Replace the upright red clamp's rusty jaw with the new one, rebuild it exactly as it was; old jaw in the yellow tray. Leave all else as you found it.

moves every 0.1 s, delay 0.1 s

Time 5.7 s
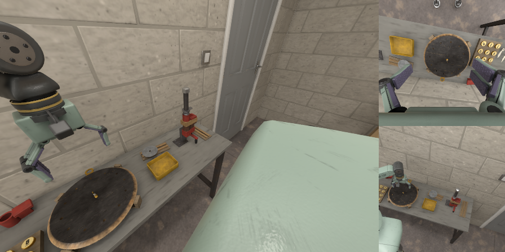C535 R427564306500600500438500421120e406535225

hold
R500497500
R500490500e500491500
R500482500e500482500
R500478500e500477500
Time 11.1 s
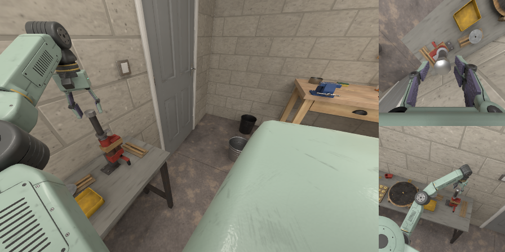C535 R398560365500600500411500454057e419538286

R500500500500500500460
R500500500500500500460
R500500500500500500460
R500500500500500500460
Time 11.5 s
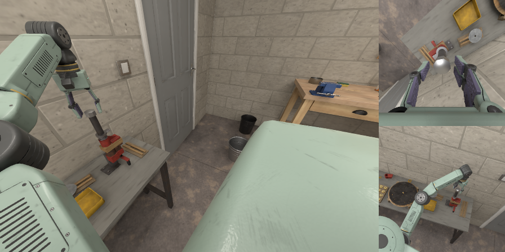C535 R398560365500600500411500454050e419538286

R500500500500500500460
R500500500500500500462
hold
hold
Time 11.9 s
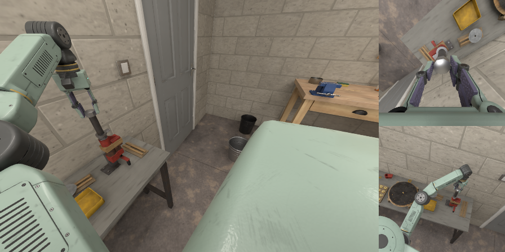C535 R398559365500600500411500454036e419538286

R500500500500496500500
R500500500500477500500
R500500500500456500500
R500500500500445500500
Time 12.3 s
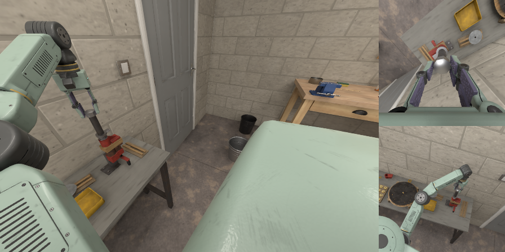C535 R398559365500600500422500438036e419538286

R500500500500442500500
R500500500500442500500
R500500500500442500500
R501500500500442500500
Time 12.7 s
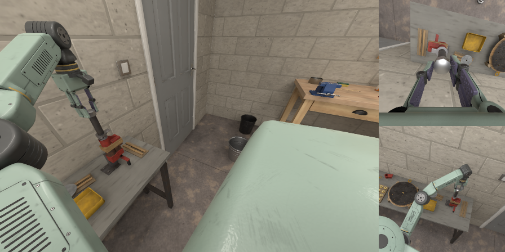C535 R398559365500600500492500400036e420537286

R501500500500443500500
R501500501500443500500
R501500501500443500500
R501500501500443500500
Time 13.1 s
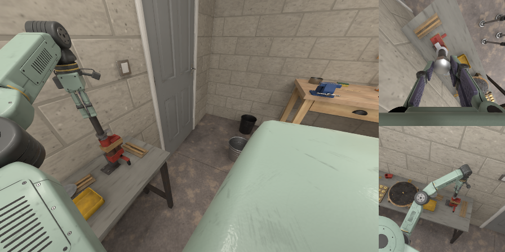C535 R398559365500600500567500426036e420536285

R501500501500444500500
R501500501500442500500
R500500501500443500500
R500500501500443500500
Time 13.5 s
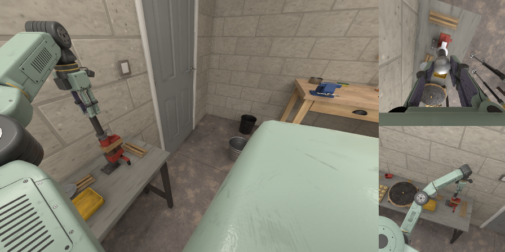C535 R398559364500600500600500498036e421534285

R500500501501444500500
R500500501501443500500
R500500501500442500500e505493499
R500500502500443500500
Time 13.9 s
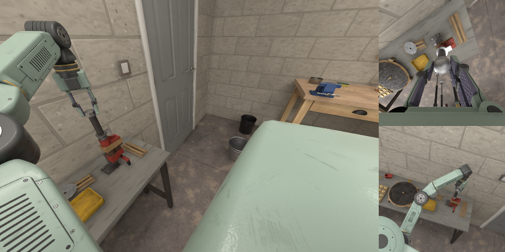C535 R398559364500600500571500570036e422532284

R500500502500443500500
R500500501500443500500e501499500
R500500501500442500500
R500500501500443500500e500501500
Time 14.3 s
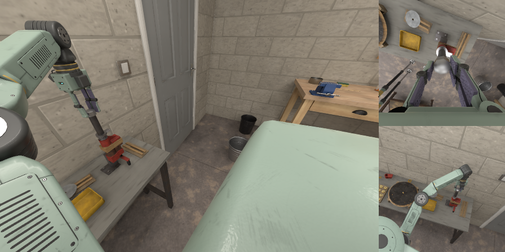C535 R398559364500600500497500600036e423531284

R500500501500444501500
R500500501500444500500e500501501
R499500501500442500500
R499500501500442500500e500502500
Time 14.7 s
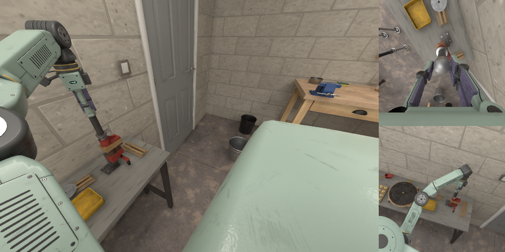C535 R398559364500600500426500568036e423531284

R500500501500446500500
R500500500500465500500
R500500500500486500500
hold
